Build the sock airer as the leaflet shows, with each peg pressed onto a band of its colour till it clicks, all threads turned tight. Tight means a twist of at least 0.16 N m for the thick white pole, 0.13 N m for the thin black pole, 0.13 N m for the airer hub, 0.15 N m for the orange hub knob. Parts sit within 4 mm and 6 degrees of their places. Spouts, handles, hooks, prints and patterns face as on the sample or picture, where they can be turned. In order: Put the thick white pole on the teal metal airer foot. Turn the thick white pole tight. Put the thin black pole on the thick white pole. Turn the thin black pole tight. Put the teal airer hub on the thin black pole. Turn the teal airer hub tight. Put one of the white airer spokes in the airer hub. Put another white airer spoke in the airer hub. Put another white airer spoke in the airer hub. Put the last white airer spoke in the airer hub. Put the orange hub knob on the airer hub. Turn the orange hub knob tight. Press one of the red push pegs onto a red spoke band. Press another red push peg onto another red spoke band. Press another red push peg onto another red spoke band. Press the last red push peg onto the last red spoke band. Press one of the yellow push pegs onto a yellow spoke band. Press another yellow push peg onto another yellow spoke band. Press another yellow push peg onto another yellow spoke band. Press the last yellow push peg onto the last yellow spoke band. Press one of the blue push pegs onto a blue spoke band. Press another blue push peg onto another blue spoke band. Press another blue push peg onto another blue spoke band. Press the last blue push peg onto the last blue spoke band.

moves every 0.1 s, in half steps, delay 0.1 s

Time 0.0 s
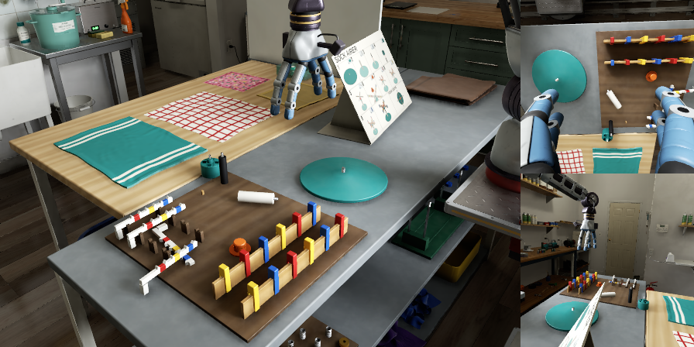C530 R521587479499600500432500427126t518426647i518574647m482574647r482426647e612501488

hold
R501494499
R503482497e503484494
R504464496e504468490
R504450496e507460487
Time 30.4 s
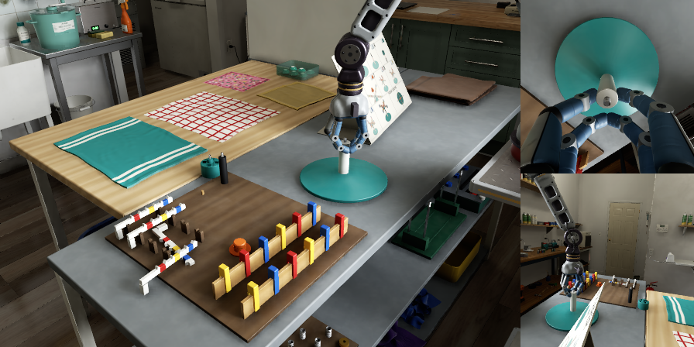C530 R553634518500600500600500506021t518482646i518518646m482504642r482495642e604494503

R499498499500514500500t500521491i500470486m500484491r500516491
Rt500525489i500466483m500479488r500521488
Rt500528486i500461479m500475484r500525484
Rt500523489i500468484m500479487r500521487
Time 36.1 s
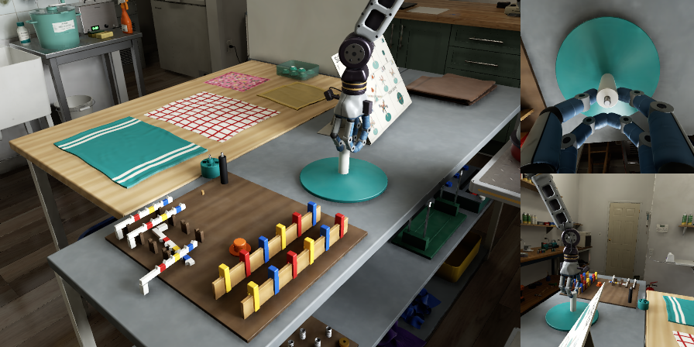C530 R555634519499600500573501568021t518482646i518519647m482505642r482495642e605493503

R500494500i500500499
R500482500t500500499i500500499m500500499r500500499
R499466501500498500500i500500499
R492448508500488500500t500496499i500503499m500504500r500496500
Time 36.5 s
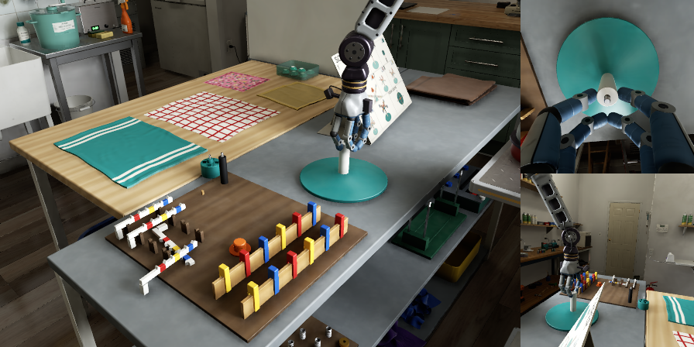C530 R555633519499600500573501568026t518480646i518522647m482507642r482493643e606492503

R479438518500472500500t500492501i500507500m500515503r500486503
R458448540500452500500t500490501i500509500m500519504r500481504
R435464559500436500500t501494500i500506500m500517503r500483503
R424486571500426500500t501498500m500510502
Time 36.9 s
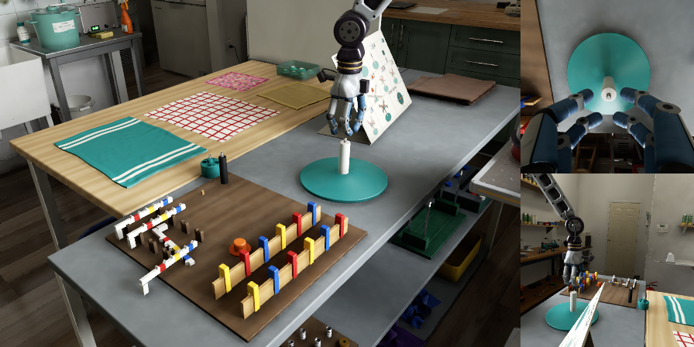C530 R551621523499600500559501581039t518473647i518527647m482519645r482482645e611489503

R422496569500420500500m500505501r500495501
R422508569500418500500
R424512568501416501500
R425516569500416503500m500501500r500499500
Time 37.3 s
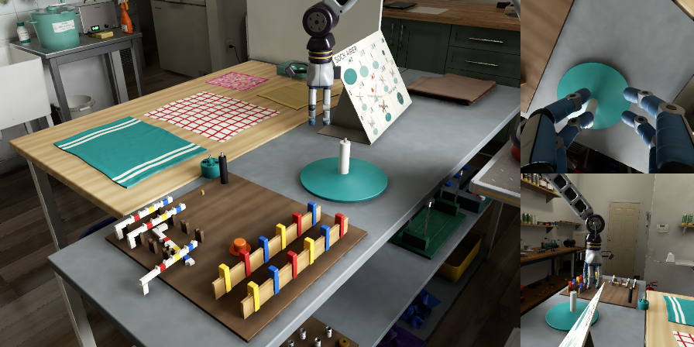C530 R535620538500600500506500600044t519471647i518530647m482528647r482471647e602497510

R425518569499418501500
R422522569500422500500
R424524568501428501500
R436522558501444501500
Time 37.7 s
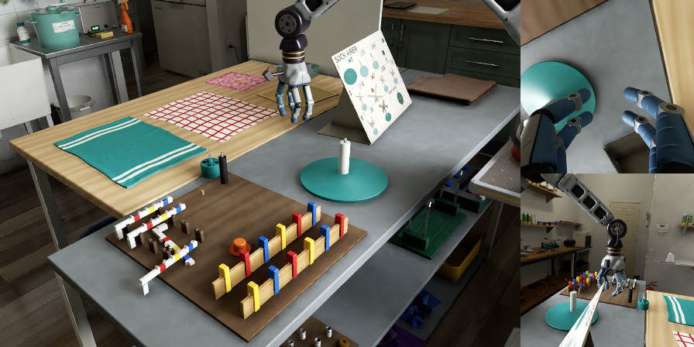C530 R519623553501600499450501586044t519471647i518530647m482529647r482471647e590511519

R455518542501464501500
R475510523501482501500
hold
hold
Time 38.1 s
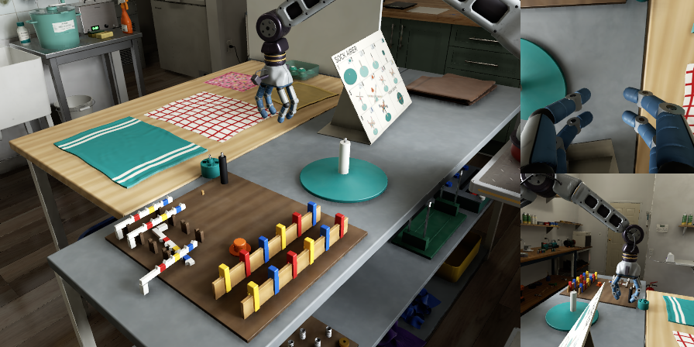C530 R509627562501600500427500568044t519471647i518530647m482529647r482471647e584522524

hold
hold
B500505500
B500514500
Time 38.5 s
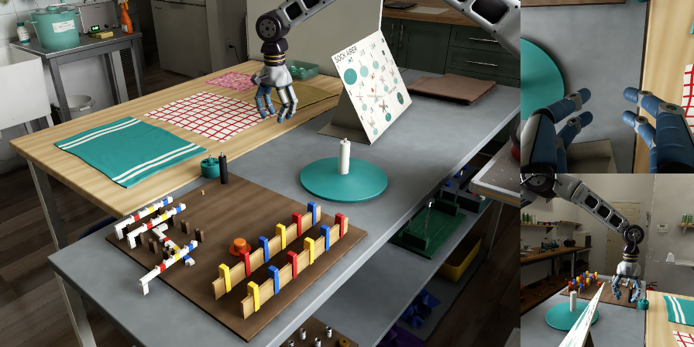C530 R508627562500600500426500568044t519471647i518530647m482529647r482471647e584522524

B500525500
B500535500
B500544500
B500552500
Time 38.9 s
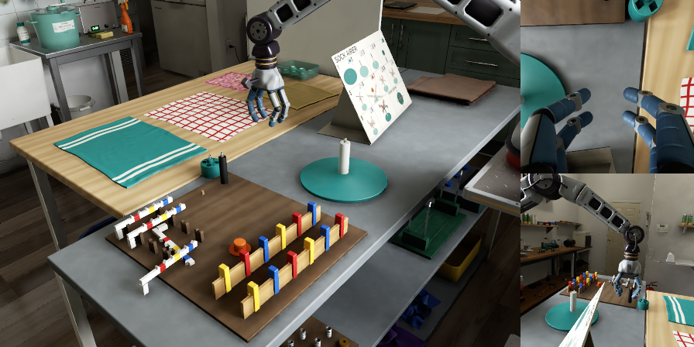C530 R501627554500600500426500568044t519471647i518530647m482529647r482471647e577522518

B499558500
B499564500
B500568499
B500570499
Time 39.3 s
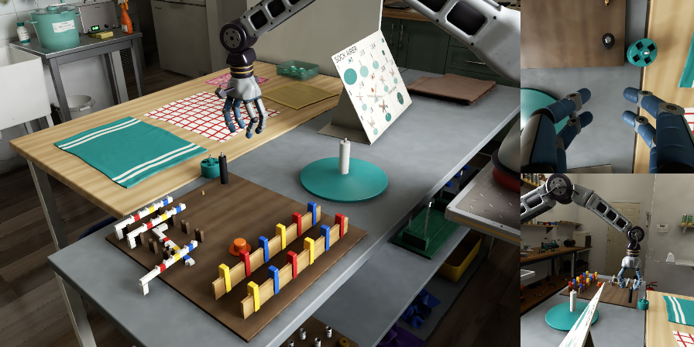C530 R484627535500600500426500568044t519471647i518530647m482529647r482471647e562522500

B500570500
B500570500
B499568500
B499564500
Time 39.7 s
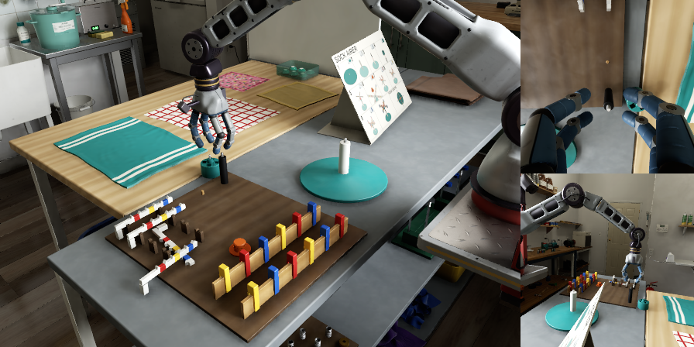C530 R464627514500600500427500568044t519471647i518530647m482529647r482471647e542522478

B500558500
B500551500
B500543500
B500535500
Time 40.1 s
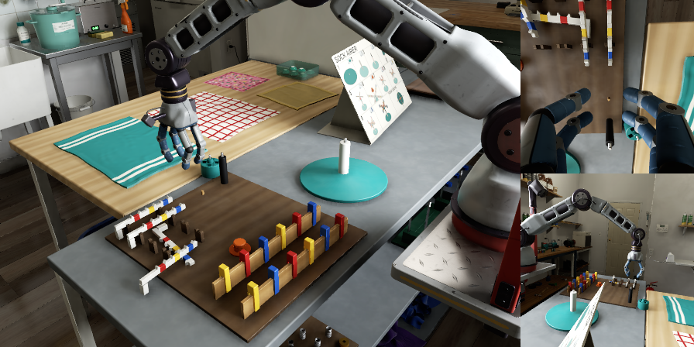C530 R448627496500600501427500568044t519471647i518530647m482529647r482471647e525522459

B500525499
B500515500
hold
hold
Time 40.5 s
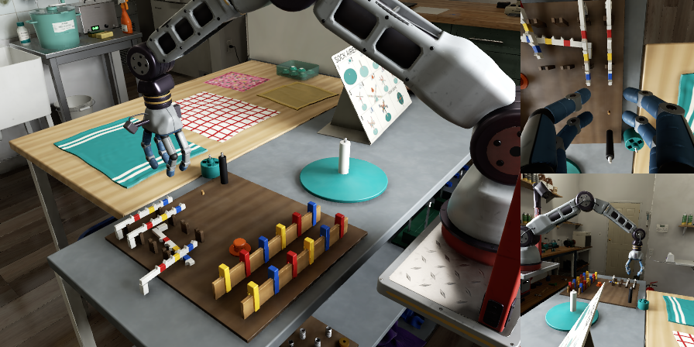C530 R442627489500600501427500568044t519471647i518530647m482529647r482471647e517522451

hold
hold
hold
R516502518
R532504538
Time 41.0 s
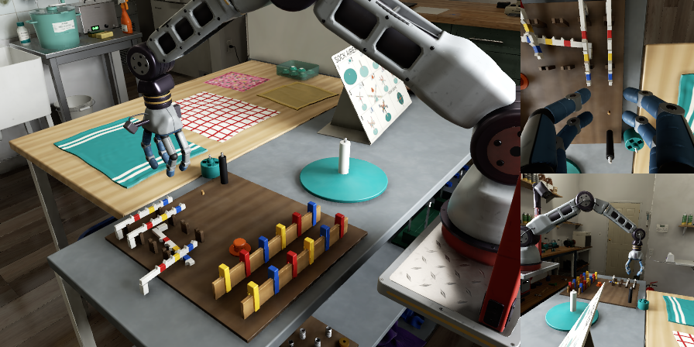C530 R442627489500600500427500568044t519471647i518530647m482529647r482471647e517522451

R552506561
R565508574
R576508585
R578508586
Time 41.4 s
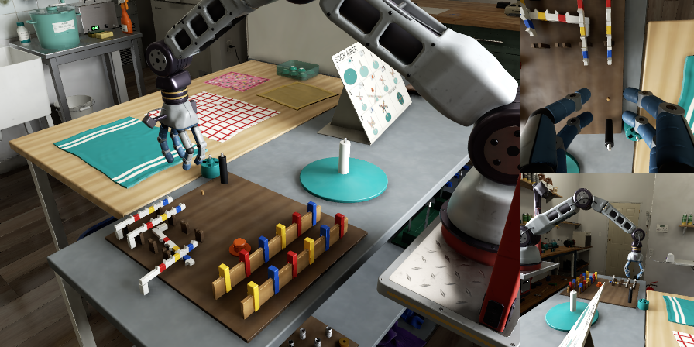C530 R452628500500600500427500568044t519471647i518530647m482529647r482471647e522520457

R576508588
R572508581500498500500
R559506565
R542506548500500500500
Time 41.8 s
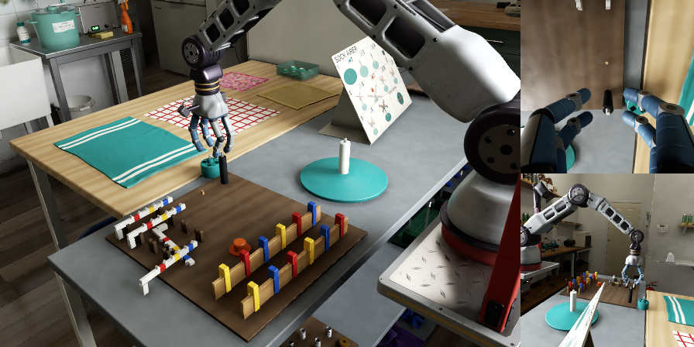C530 R470630520500600500426500567044t519471647i518530647m482529647r482471647e531518468

R523504525
hold
R500500500
hold
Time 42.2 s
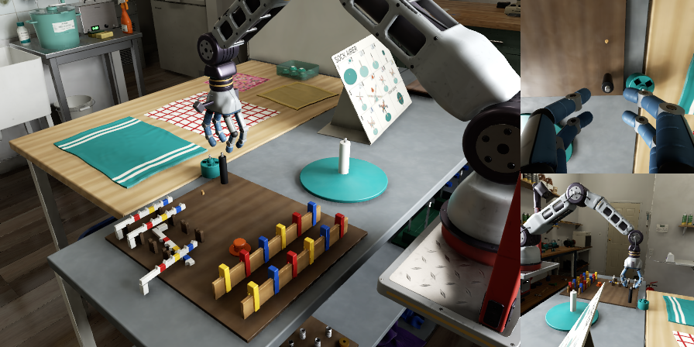C530 R474631524500600500426500567044t519471647i518530647m482529647r482471647e533518470

hold
hold
R500508500t500503500i500497500m500497500r500504500
R500520500t500507500i500493500m500493500r500507500
R499532501t500510500i500490500m500490500r500510500
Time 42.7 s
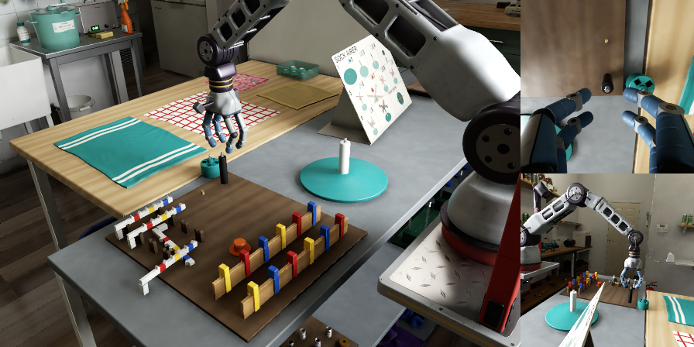C530 R474632525500600500426500567041t519472647i518529647m482528647r482472647e533519470

R499536501t500511500i500489500m500489500r500511500
R500534503503500500500t500511500i500488500m500488500r500512500
R501526501t500503499i500495499m500495499r500506499
R500514500t500506497i500490496m500490496r500510496
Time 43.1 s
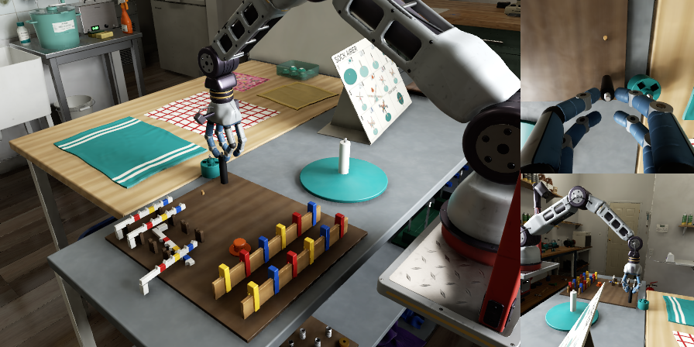C530 R474639525500600501426499567017t519484647i518517647m482515647r482485647e531522472

R500508500t500507496i500489495m500491495r500509495
R500506500t500511497i500487496m500489496r500511496
Rt500512496i500486495m500492497r500508497
R500506500i500484495m500493498r500507498
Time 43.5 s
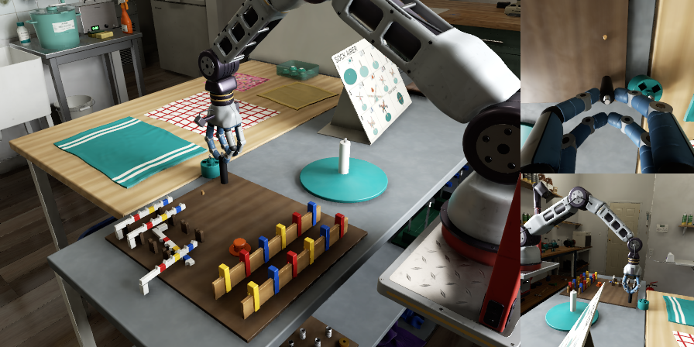C530 R474640525500600501426499567015t519485646i518516646m482506643r482494643e530523472

R500504500t500512496i500482494m500492497r500508497
R500486500500498500500t500513495i500481493m500491496r500509496
R503464500500490500500t500514495i500480492m500490495r500510495
R520430500500464500500t500515494i500479491m500489495r500511495
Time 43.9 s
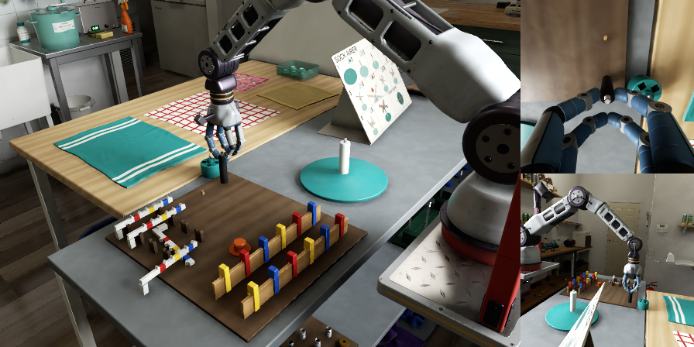C530 R474638525500600501425499566015t519485646i518516646m482506643r482494643e531522472

R538408499500436500500t500516493i500477490m500488494r500512494
R559410497500416500500t500517492i500476489m500486493r500513493
R572430496499410499500i500475488r500514492
R581448496499408499500t499518492i500474488m500484492r500516492
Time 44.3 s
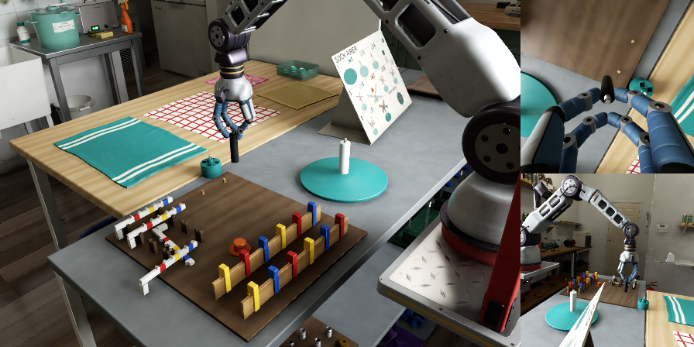C530 R483621524499600501403499524015t519486646i518516646m482506643r482495643e539510468

R581458496499408499500t499519491i500473487m500483491r500517491
R583468496499406499500t500520491i500471486m500482490r500518490
R583474496499406499500
R583478496500406500500t500521490i500469484m500480489r500520489
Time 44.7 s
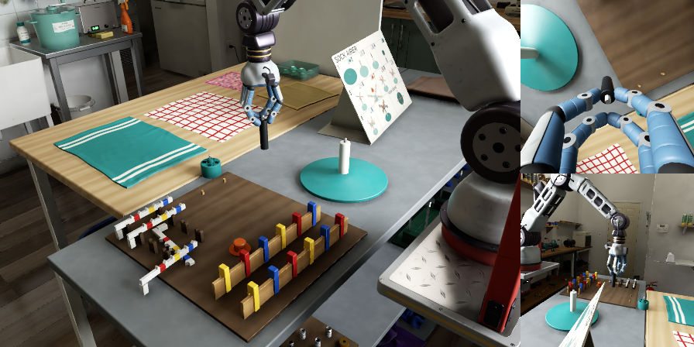C530 R500613523500600500409500458014t518486646i518516646m482505643r482495643e551499464

R586480496500408500500t500522489i500468483m500479488r500521488
R591484494500408500500t500523488i500467482m500478487r500522487
R592486496500406500500i500466481m500477486r500523486
R599490494499408499500t500524487i500465480m500476485r500524485
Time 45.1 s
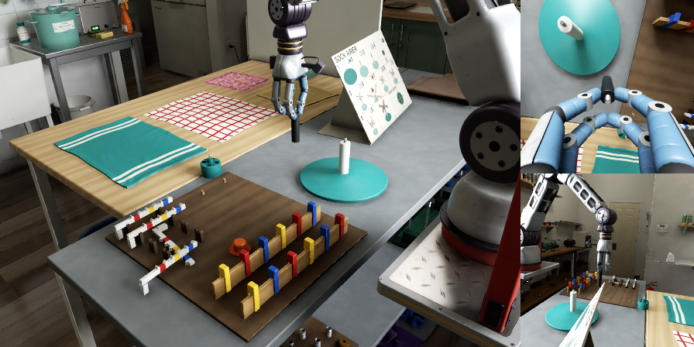C530 R519609522499600500455500411014t519486646i518516646m482505643r482495643e562491460

R603492496499412499500t500525486i500464479r500525484
R592494496500430500500i500463478m500475483
R572496496500450500500t500526486i500462478m500474483r500526483
R540498497501472499500t500527485i500461476m500473482r500527482
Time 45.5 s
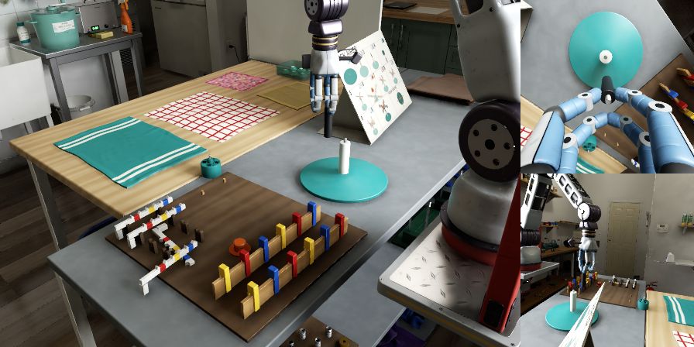C530 R539607521499600500509500400014t519487646i518516646m482505643r482495643e573486456

R514500500i500460475m500472481r500528481
Rt500528484i500459474m500471480r500529480
Ri500458473m500470479r500530479
R501500499t499529483i500457472m500469478r500531478
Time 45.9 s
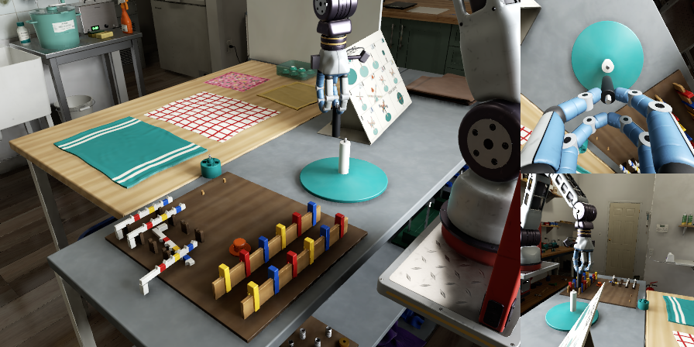C530 R542607521500600500517500402014t519487646i518516646m482505642r482495643e575485455

R513500501497500500500
R525500506496500501500
R531504509497500503500
R530508507497500503500
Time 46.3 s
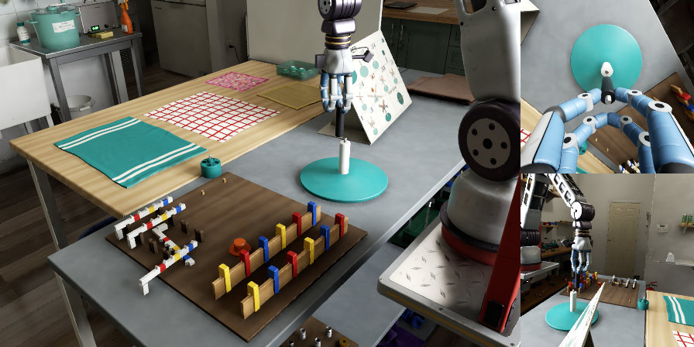C530 R546608521499600498517499402014t518487646i518516646m482505642r482495643e576485456

R520510503
R507514501
R500516500
R500516500
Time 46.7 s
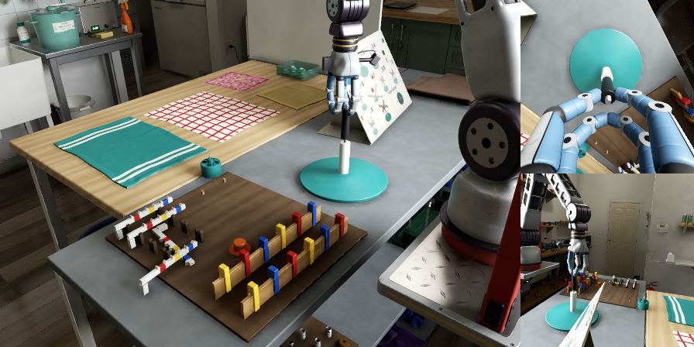C530 R549610522498600498517498402013t518487646i518516646m482505642r482495643e578485458

hold
Rt501530482i499456471m500468476r500532476
Rt501531482i499455470m500467476r500533475
hold
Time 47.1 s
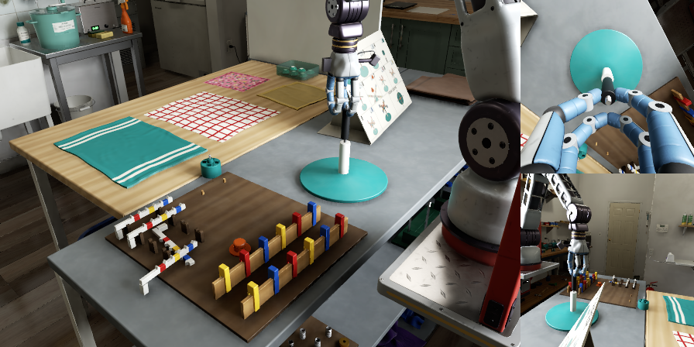C530 R549610522499600498517498402013t518487645i518516646m482505642r482495643e577486458

R500510497
R500500497
R497488497
R486484497
R473484496i499456470m500468476r500532476
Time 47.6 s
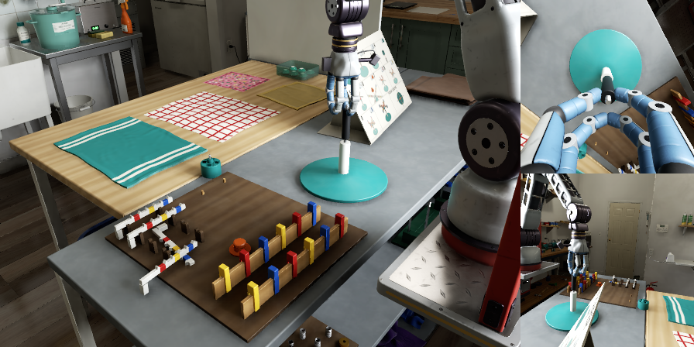C530 R549609522499600498517498402013t519487646i518516646m482505642r482495643e577485457

R469494494
R472498494t500530482i499456471m500468477r500532477
R482500496
R493500499
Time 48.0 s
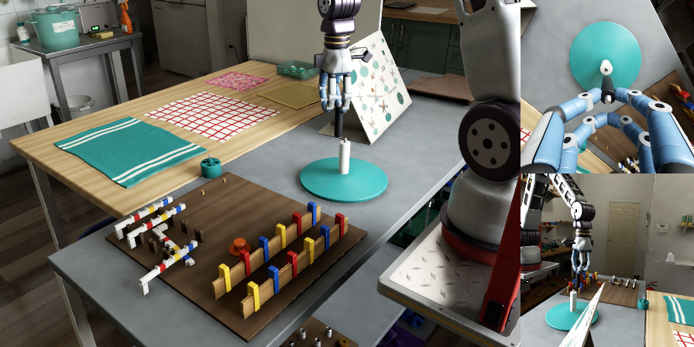C530 R543607521498600498517498402013t519487646i518516646m482505642r482495643e576485456

hold
hold
hold
hold
R507500501
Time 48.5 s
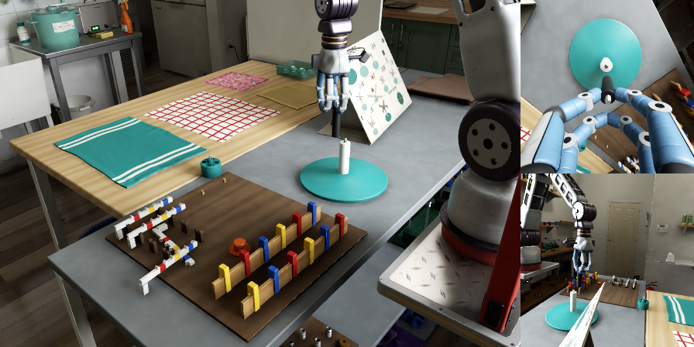C530 R542607521498600498517498402013t519487646i518516646m482505642r482495643e575485456

R517500503501500501500
R524500504
R527500504
R523504506
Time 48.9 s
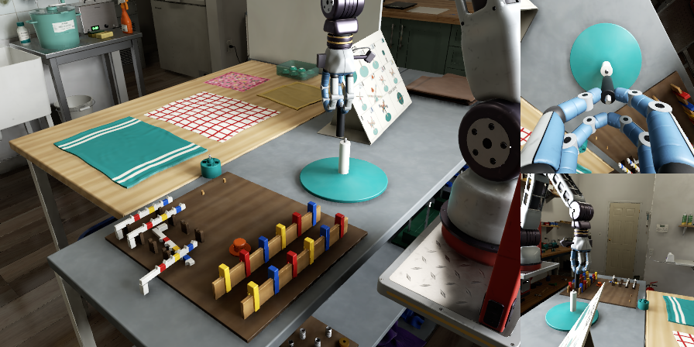C530 R546607521498600498517499402013t519487646i518516646m482505642r482495643e577485456

R518504504
hold
R503502500
hold
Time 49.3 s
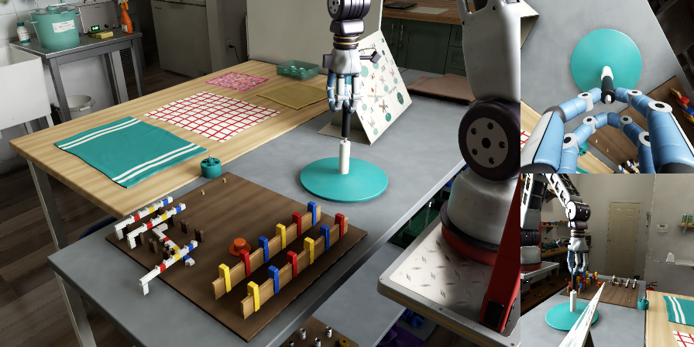C530 R549608522498600498517499402013t519487646i518516646m482505642r482495643e578485456

hold
hold
R500504500
R500508500
R500512500
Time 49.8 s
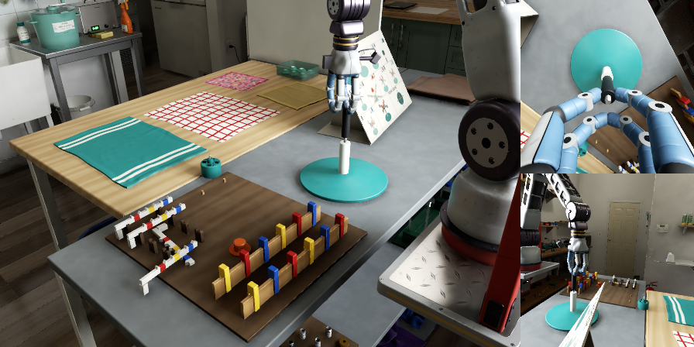C530 R549609522498600498517499402013t519487646i518516646m482505642r482495643e578485457

R500512500
R500512500
R500510500
hold
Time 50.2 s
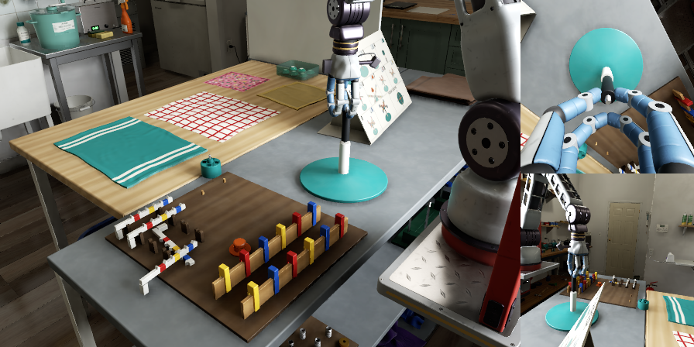C530 R549611522498600498517499402013t519487646i518516646m482505642r482495643e578486458

R500500500501500501500
hold
hold
R501502504500520500500
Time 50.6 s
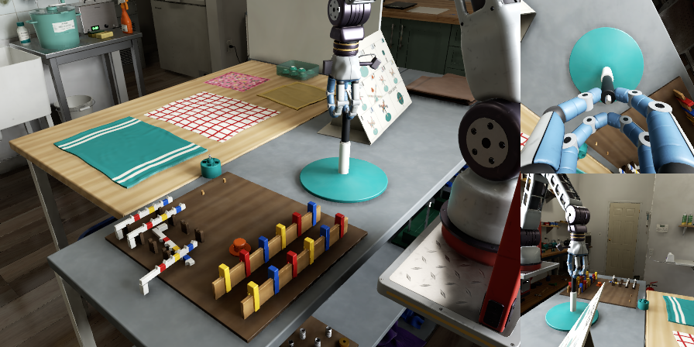C530 R549612522497600499517499402013t519487646i518516646m482505642r482495643e578486458

R501502507500544500500
R501502510500576500500
R504502513499602499500
R507502513499614499500
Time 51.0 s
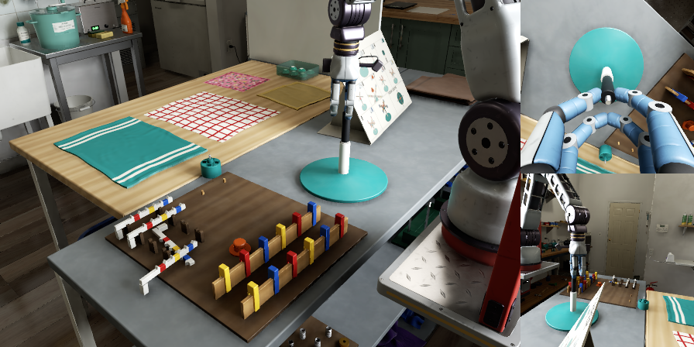C530 R549612524497600500468499405013t519487646i518516646m482505642r482495643e578486459

R510502513501618499500
R513502510501618499500
R513502507500618500500
R514502503500616500500
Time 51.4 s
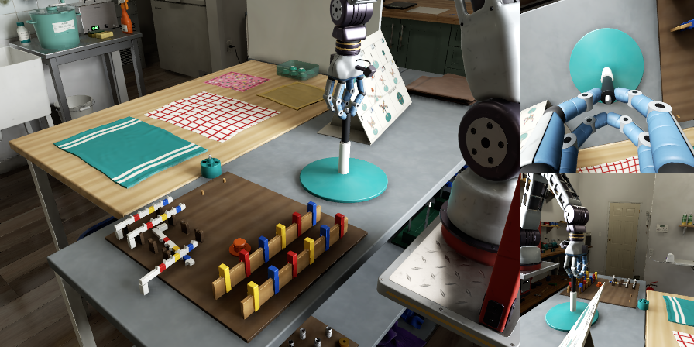C530 R551612526498600502412499452013t519487646i518516646m482505642r482495643e578486459

R516502501500616500500
R516502499499618499500
R514502494500618497500
R511502492501618499500
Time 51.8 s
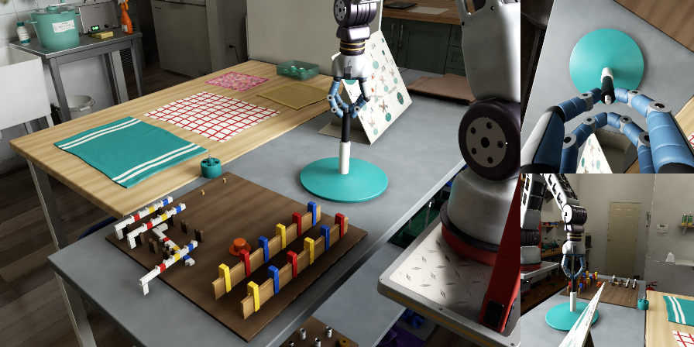C530 R555612526500600503406499535013t519487646i518516646m482505642r482495643e579486459

R510502490501616499500
R507502487500616500500
R504502487499618499500
R501502484499618499500
